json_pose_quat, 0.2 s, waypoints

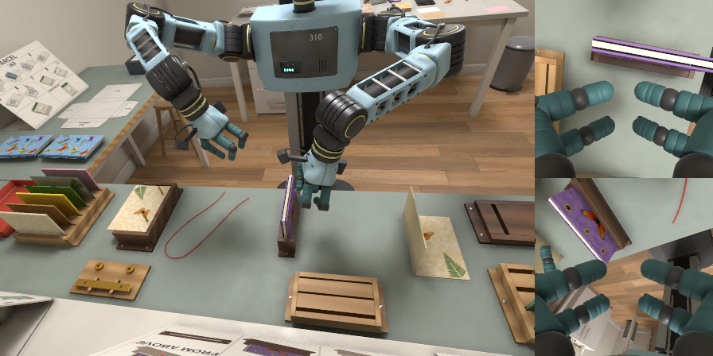R 504 -135 210, -4 41 -91, -52 -79 -33, 25, tips 19 -21 109, 19 21 109, -19 21 109, -19 -21 109. L 573 34 142, 4 -31 -95, -99 -17 2, 15, tips 19 16 109, 19 -16 109, -19 -16 109, -19 16 109. Base. Camera 1024 89 643, -70 -21 -68, -17 98 -13
{"right": {"position": [0.504, -0.135, 0.210], "rotation": [0.195, -0.942, 0.263, 0.076], "gripper": 0.025, "thumb": [0.019, -0.021, 0.109], "index": [0.019, 0.021, 0.109], "middle": [-0.019, 0.021, 0.109], "ring": [-0.019, -0.021, 0.109]}, "left": {"position": [0.573, 0.034, 0.142], "rotation": [0.110, 0.755, -0.636, 0.117], "gripper": 0.015, "thumb": [0.019, 0.016, 0.109], "index": [0.019, -0.016, 0.109], "middle": [-0.019, -0.016, 0.109], "ring": [-0.019, 0.016, 0.109]}, "base": [0.000, 0.000, 0.000]}

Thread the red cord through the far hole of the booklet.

{"right": {"position": [0.504, -0.206, 0.184], "rotation": [0.041, -0.955, 0.295, 0.020], "gripper": 0.026}, "left": {"position": [0.593, 0.039, 0.102], "rotation": [0.169, 0.689, -0.683, 0.172]}}
